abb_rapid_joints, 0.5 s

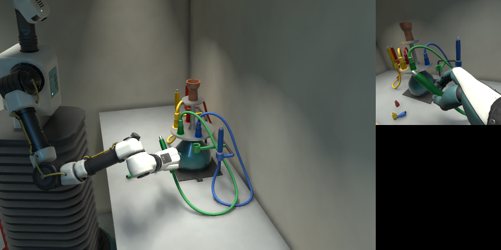R joints 25 29 95 84 -71 0, 544 -194 181, -7 77 -64, 92 30 26, 15, tips 15 33 124, 23 63 125, 5 63 125, -10 43 56, -22 42 51. Torso joints 330. Base. Camera 632 -1405 922, -1 90 -44, 100 2 1
MoveAbsJ [24.7,29.3,95.1,84.4,-71.3,-0.2], vmax, fine, tool0;
g_MoveTo 14.7;
Set_thumb [14.6,33.1,124.1];
Set_index [23.2,62.9,124.9];
Set_middle [5.4,62.7,125.1];
Set_ring [-9.7,42.6,56.2];
Set_little [-22.0,42.0,50.5];
Set_torso [330.2];
Set_base [0.0,0.0,0.0];

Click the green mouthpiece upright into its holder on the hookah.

MoveAbsJ [35.4,20.9,83.7,86.4,-69.3,20.4], vmax, fine, tool0;
g_MoveTo 0.5;
Set_thumb [16.3,59.3,114.0];
Set_index [21.5,49.6,120.2];
Set_middle [5.2,49.2,119.2];
Set_ring [-9.9,42.0,56.6];
Set_little [-21.6,41.6,50.7];
